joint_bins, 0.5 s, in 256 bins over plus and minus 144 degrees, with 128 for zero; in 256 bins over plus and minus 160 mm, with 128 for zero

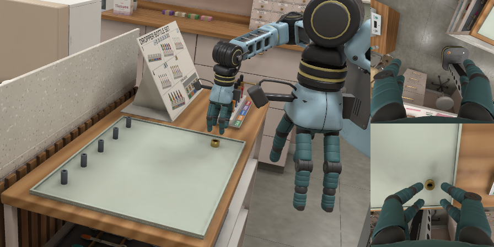R joints 92 87 -105 129 -99 80 -25, 349 -327 931, -1 -1 -100, -37 -93 1, 32, tips 19 -24 131, 19 24 131, -19 24 131, -19 -24 131. L joints 156 86 -127 112 -75 115 -62, 358 404 1162, 0 0 -100, 0 -100 0, 112, tips 19 66 131, 19 -66 131, -19 -66 131, -19 66 131. Torso joints 730. Base. Camera 585 973 1459, -10 -92 -38, -99 6 10

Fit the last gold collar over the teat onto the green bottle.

127 128 128 128 128 128 128 73 128 128 128 128 128 128 128 128 128 128 128 128 128 128 128 128 128 128 128 255 128 128 128 128 128 128 128 128 128 128 128 128 128 128 128 128
